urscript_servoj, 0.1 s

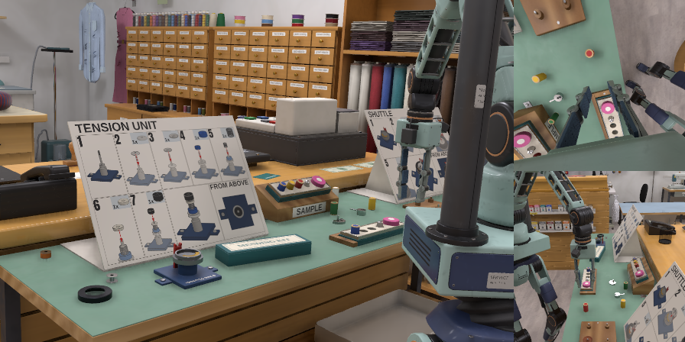R joints -9 35 -9 98 7 47 45, 543 26 89, 0 1 -100, -74 -67 -1, 40. Torso joints 381. Base. Camera -927 457 410, 98 -2 -19, -1 -100 5
servoj([-0.1617, 0.6091, -0.1523, 1.7138, 0.1256, 0.8256, 0.7884])
rq_move(182)
set_torso([0.381])
set_base([0.000, 0.000, 0.0000])

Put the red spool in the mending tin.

servoj([-0.0926, 0.6856, -0.1523, 1.5804, 0.1318, 0.8838, 0.7277])
